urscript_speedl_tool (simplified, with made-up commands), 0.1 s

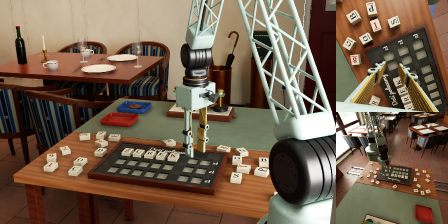R 85 618 1377, -1 100 0, -73 0 -68, 50. Base. Camera 690, -1 33 94, 100 2 0

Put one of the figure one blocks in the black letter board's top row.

speedl(in_tool([0.183, -0.182, 0.007, 0.01, -0.04, 1.64]), a=5)
rq_move(183)
set_base([0.000, 0.000, 0.00])
